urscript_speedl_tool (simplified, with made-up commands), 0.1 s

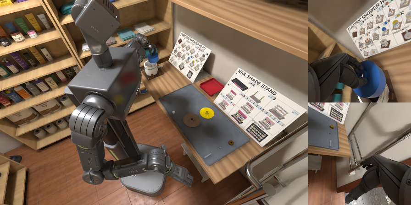R 39 786 205, 0 100 0, 96 0 -27, 81, tips 13 -10 103, 18 89 104, 3 90 105, -11 90 102, -24 88 86. L -87 693 1145, 0 100 0, -60 0 -80, 21, tips 13 -22 105, 20 -55 105, 5 -56 105, -8 -35 49, -18 -34 45. Base. Camera 925, -8 75 65, 99 11 0

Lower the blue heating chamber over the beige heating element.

right: speedl(in_tool([0.000, 0.000, 0.000, 0.00, 0.00, 0.00]), a=5)
right: rq_move(0)
right: set_thumb([0.000, 0.000, 0.000])
right: set_index([0.000, 0.000, 0.000])
right: set_middle([0.000, 0.000, 0.000])
right: set_ring([0.000, 0.000, 0.000])
right: set_little([0.000, 0.000, 0.000])
left: speedl(in_tool([-0.090, -0.014, 0.038, -0.01, 0.04, -0.30]), a=5)
left: rq_move(236)
left: set_thumb([0.000, 0.000, 0.000])
left: set_index([0.000, 0.000, 0.000])
left: set_middle([0.000, 0.000, 0.000])
left: set_ring([0.000, 0.000, 0.000])
left: set_little([0.000, 0.000, 0.000])
set_base([0.000, 0.000, 0.00])
